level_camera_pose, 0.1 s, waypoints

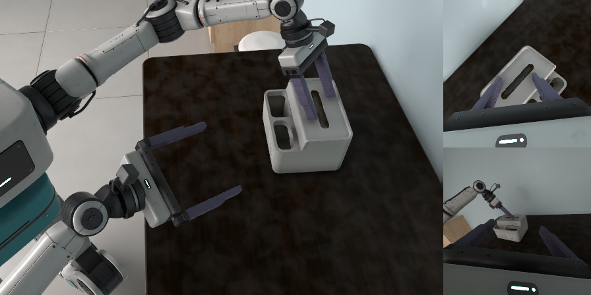R -2 676 533, 81 17 57, 48 37 -79, 128. L 246 771 782, 39 88 -28, -58 0 -82, 83. Camera 907, 1 77 64, 100 -1 0
R499669383581517557548537421128 L562693445539588472442500418083

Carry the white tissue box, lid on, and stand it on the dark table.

R500669384580517557549537421128 L569695453539588473444500417083
